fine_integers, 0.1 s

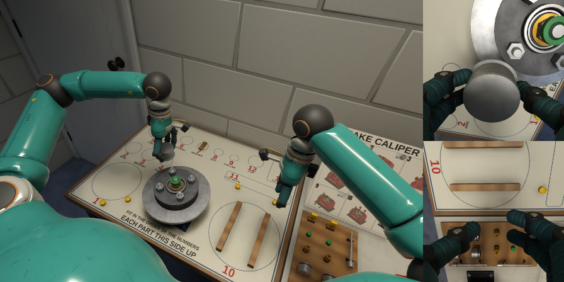R 420 -265 212, -1 0 -100, 100 3 -1, 28, tips 0 -23 145, 12 22 147, -12 22 146. L 449 108 175, 0 0 -100, -98 -17 0, 44, tips 0 30 145, 12 -30 146, -12 -31 147. Base. Camera 21 -227 710, 68 28 -67, 42 -91 5
42023,-26481,21200,-21868,-22429,179,2758,0,-2274,14519,1151,2208,14687,-1152,2180,14615,44912,10781,17484,-24026,20183,-49,4365,0,3042,14481,1152,-2993,14634,-1151,-3073,14651,0,0,0

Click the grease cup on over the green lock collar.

42015,-26489,21195,-21867,-22429,169,2763,0,-2283,14516,1151,2218,14682,-1152,2121,14608,41464,6598,17449,-22943,21439,20,2874,0,-78,13278,1152,-397,13829,-1151,-391,13850,17,8,0
